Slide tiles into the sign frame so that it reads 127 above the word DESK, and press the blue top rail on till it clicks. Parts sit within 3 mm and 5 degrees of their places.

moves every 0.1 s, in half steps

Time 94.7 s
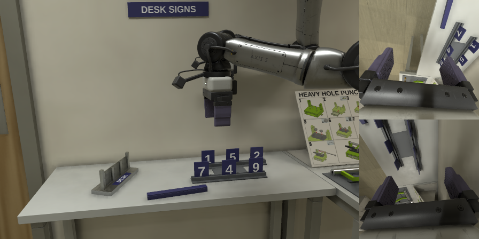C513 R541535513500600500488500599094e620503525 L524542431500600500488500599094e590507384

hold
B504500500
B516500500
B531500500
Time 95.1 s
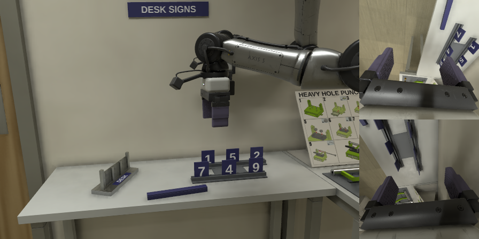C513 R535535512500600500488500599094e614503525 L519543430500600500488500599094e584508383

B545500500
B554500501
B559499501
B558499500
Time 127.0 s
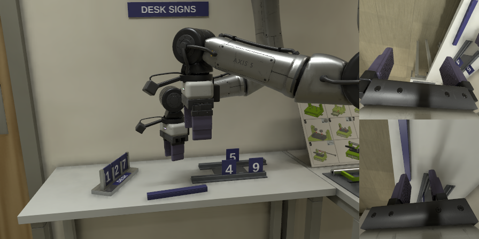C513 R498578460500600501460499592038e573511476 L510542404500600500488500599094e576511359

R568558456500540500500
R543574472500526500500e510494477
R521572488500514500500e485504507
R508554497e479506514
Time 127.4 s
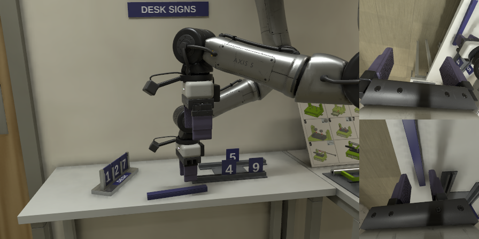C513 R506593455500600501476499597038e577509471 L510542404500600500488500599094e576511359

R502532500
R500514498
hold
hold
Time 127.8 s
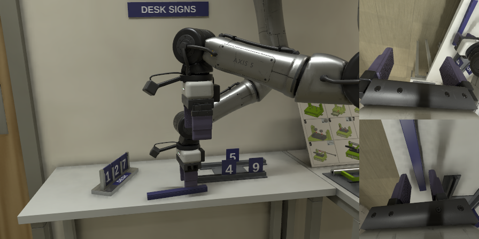C513 R506596454500600501476499597038e575510472 L510542404500600500488500599094e576511359

hold
R484506497
R467516493
R457524490
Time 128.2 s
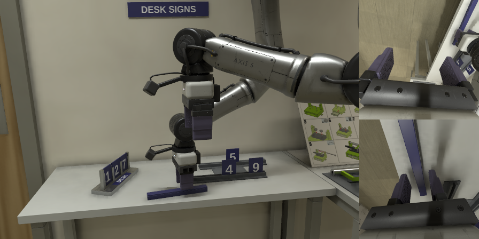C513 R501598453500600501476499597038e571510471 L510542404500600500488500599094e576511359

R463528490
R478528494
R490524497
R498514500
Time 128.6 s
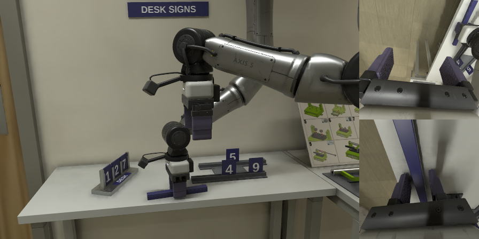C513 R497604452500600501476499597038e562511470 L510542404500600500488500599094e576511359

hold
hold
R500500500500500500462
hold
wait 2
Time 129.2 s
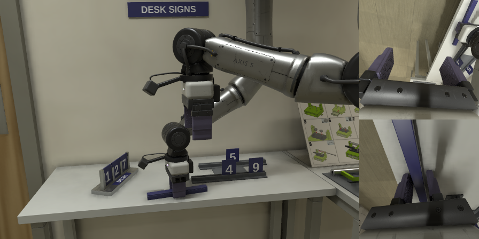C513 R497604452500600501476499597025e562511470 L510542404500600500488500599094e576511359

hold
hold
hold
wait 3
R500474500
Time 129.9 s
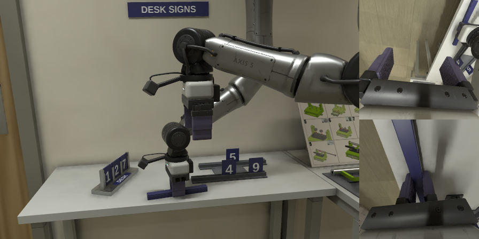C513 R497604452500600501476499597017e562511470 L510542404500600500488500599094e576511359

R500446500
R500420500
R498408500500498498500
R487410505500488498500
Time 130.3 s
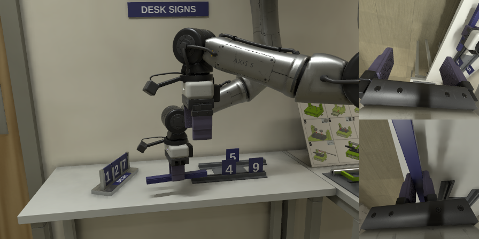C513 R497589453500600501476499597017e570510470 L510542404500600500488500599094e576511359

R471424511500476498500
R443452527500462498500
R420476537500452498500
R408492543500448498500
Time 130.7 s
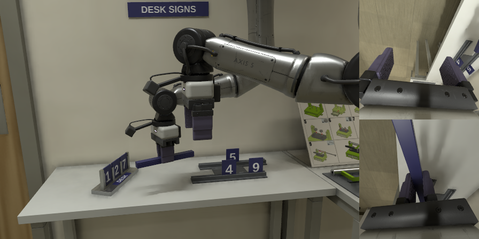C513 R486578457501600501452500588017e562511477 L510542404500600500488500599094e576511359

R406498543500448498500
R406498543502446500500
R405498545502446500500
R406500543500446498500
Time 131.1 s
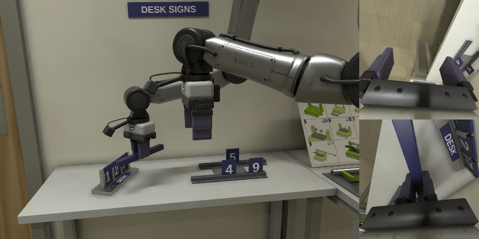C513 R467577467502600503422499563017e542510488 L510542404500600500488500599094e576511359

R408500543500448498500
R412500540500454500500
R424504535502462500500
R447512525502478500500
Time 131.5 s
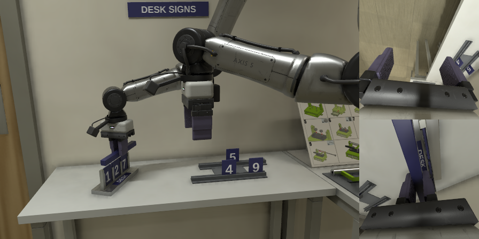C513 R448578476502600504406500533017e522503492 L510542404500600500488500599094e576511359

R471518513500492500500
R489518505
R496512502500500502500
hold
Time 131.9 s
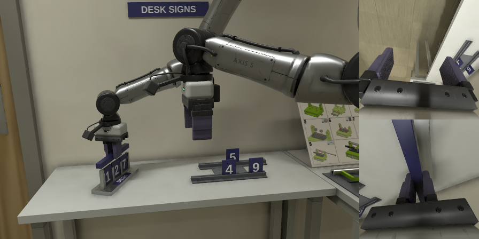C513 R444581478501600504404500529017e516501491 L510542404500600500488500599094e576511359

hold
hold
R502508498
R502516498
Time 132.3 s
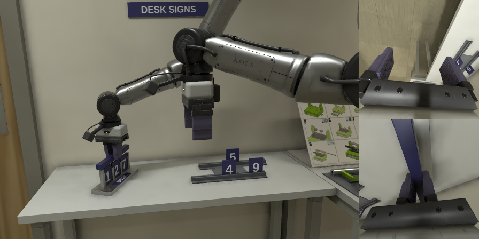C513 R445583478501600504404500529017e516501491 L510542404500600500488500599094e576511359

R502514498498498502500
R500508502
R501506508500500500500
R503506510
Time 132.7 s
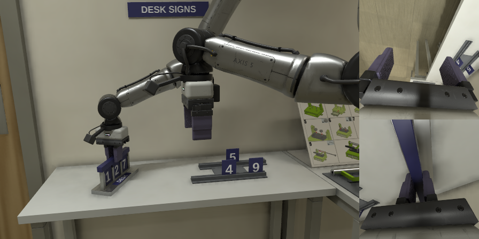C513 R445585478501600503404500529017e516501491 L510542404500600500488500599094e576511359

R501504506498500500500
R502506502496500502500
R500508498496500502500
R500508498496500502500
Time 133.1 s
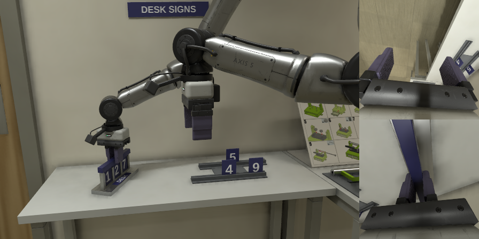C513 R445586479500600501404499529017e516501491 L510542404500600500488500599094e576511359

hold
R500502498
hold
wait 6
R502508498
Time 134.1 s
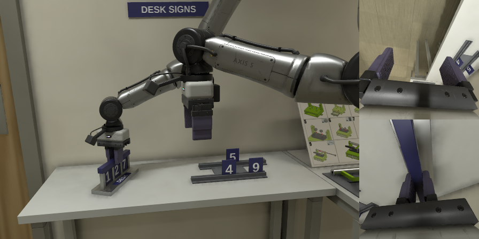C513 R445586479499600500404499529017e516500491 L510542404500600500488500599094e576511359

R502516498
R502518498
R502524498
R502524498
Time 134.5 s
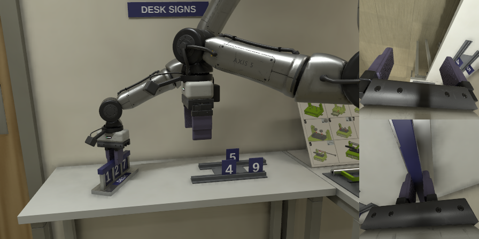C513 R445587479500600500404500529017e514500490 L510542404500600500488500599094e576511359

hold
R502516498
R502508496
R502502496
